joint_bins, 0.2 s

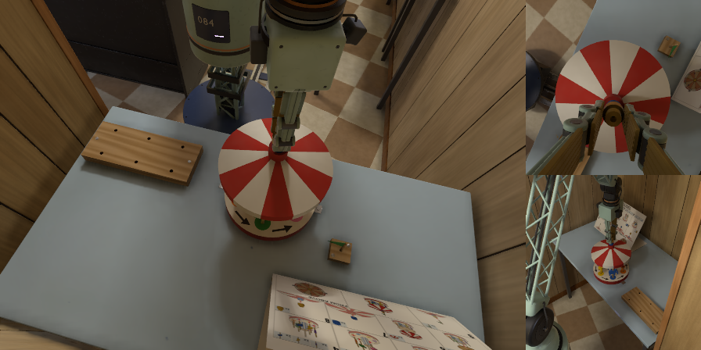R joints -28 32 110 0 39 100, 655 338 288, 0 0 -100, 95 31 0, 31. Torso joints 150. Camera 994 367 733, -48 -8 -88, -25 97 5

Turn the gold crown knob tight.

128 128 128 128 128 192 32 128
